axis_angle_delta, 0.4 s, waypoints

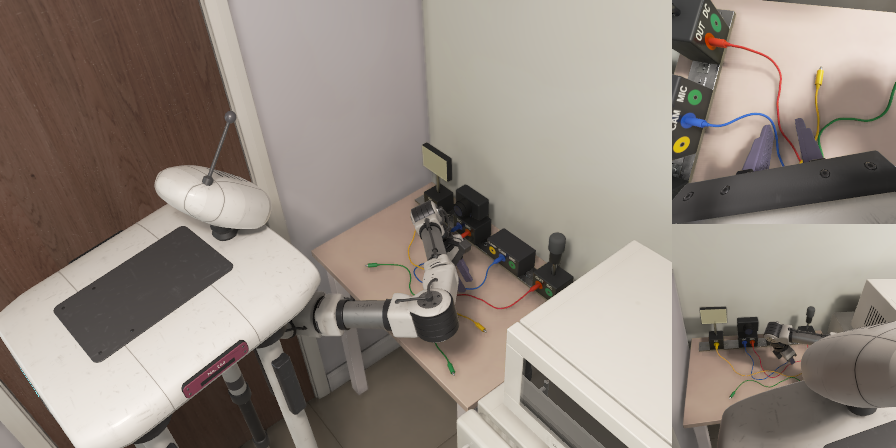R 694 -158 64, 10 -45 -89, -97 -26 2, 32. Base. Camera -215 -918 1378, 43 61 -67, 73 -67 -14

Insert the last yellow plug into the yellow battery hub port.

position: -4.8 -8.0 -1.6; rotation: 0.00 0.02 -1.00 18.6
base: 0.0 0.0 0.0
